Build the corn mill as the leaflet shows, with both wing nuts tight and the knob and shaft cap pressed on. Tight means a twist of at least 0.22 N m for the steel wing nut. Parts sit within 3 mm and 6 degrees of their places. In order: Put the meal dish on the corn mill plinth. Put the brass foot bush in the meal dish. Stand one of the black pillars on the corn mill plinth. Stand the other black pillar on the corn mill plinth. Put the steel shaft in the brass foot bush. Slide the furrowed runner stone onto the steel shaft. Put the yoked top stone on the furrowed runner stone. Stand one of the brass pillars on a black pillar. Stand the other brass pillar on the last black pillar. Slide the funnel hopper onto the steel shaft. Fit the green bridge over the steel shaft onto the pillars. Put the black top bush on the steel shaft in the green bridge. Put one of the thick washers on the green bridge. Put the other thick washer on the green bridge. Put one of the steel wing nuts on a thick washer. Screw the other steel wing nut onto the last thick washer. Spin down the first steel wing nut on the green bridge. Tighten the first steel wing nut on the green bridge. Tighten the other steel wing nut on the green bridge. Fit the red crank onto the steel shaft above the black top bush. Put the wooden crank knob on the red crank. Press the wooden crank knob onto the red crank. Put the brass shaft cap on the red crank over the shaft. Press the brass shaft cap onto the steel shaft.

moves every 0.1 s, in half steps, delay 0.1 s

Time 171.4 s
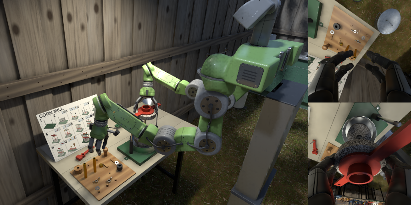C528 R500666538499595467600500497103t519440648i518559647m482565647r482431647e568617522 L445671451486599503479500402030t519523647i518477647m482477647r482523646e523636428

R504508498i502452495m502453499r502559498
R508506498500500502500i502452495m502452499r502559498
R510508496i502452495m502453499r502559498
R508506498i502452495m502453499r502559498
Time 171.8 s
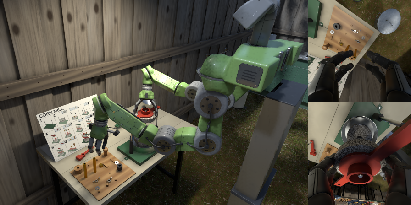C528 R500670538500594467600500498103t519440648i518559647m482565647r482431647e568620521 L445671452487599503479500402030t519523647i518477647m482477647r482523646e523636428

R504504500i502452495m502452499r502559498
R504502502i502452495m502453499r502559498
Ri502452495m502453499r502559498
Ri502452495m502453499r502559498
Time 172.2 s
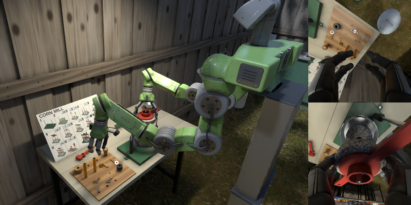C528 R500674538499594467600500498103t519440648i518559647m482565647r482432647e569622521 L445671451487599503479500402030t519523647i518477647m482477647r482523646e523636428

Ri502452495m502453499r502559498
Ri502452495m502453499r502559498
R504496498i502452495m502453499r502559498
R504518500i502452495m502453499r502559498
R504534500i502452495m502453499r502559498
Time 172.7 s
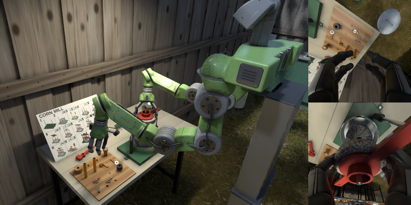C528 R500674538499594467600500498103t519440648i518559647m482565647r482431647e569622521 L445671451486599503479500402030t519523647i518477647m482477647r482523646e523636428

R504522500i502452495m502453499r502559498
Ri502452495m502452499r502559499
Ri502452495m502452499r502559498
Ri502452495m502452499r502559498
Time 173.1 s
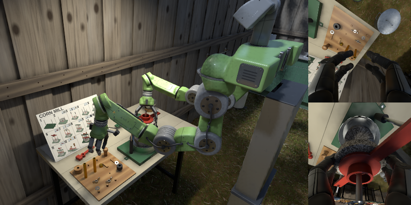C528 R500681538499594467600500498103t519440648i518559647m482565647r482432647e569625521 L445671452487599503479500402030t519523647i518477647m482477647r482523646e523636428

Ri502452495m502452499r502559498
Ri502452495m502452499r502559498
R504504500i502452495m502452499r502559498
R504526500500500500500t498525500i502452495m502453499r502559498
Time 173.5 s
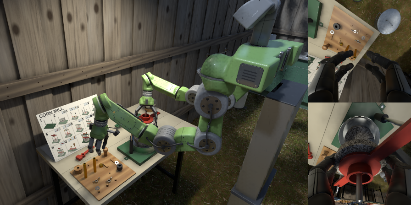C528 R500680538499594467600500498103t519440648i518559647m482565647r482432647e569625521 L445671451486599503479500402030t519523647i518477647m482477647r482523646e523636428

R504542500502500500500i502452495m502453499r502559498
R504546500i502452495m502453499r502559498
R504546500i502452495m502452499r502559498
R504546500i502452495m502452499r502560498
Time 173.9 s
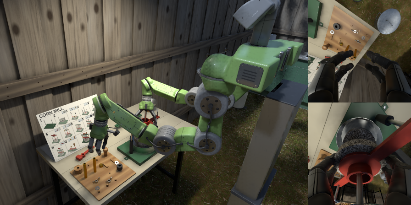C528 R500690538500595468600500498103t519440648i518559647m482565647r482432647e569628521 L445671452487599503479500402030t519523647i518477647m482477647r482523646e523636428

R504542500502500502500i502452495m502453499r502560498
R506540500i502452495m502453499r502560498
R504530500i502452495m502453499r502560498
R504522500i502452495m502453499r502560498
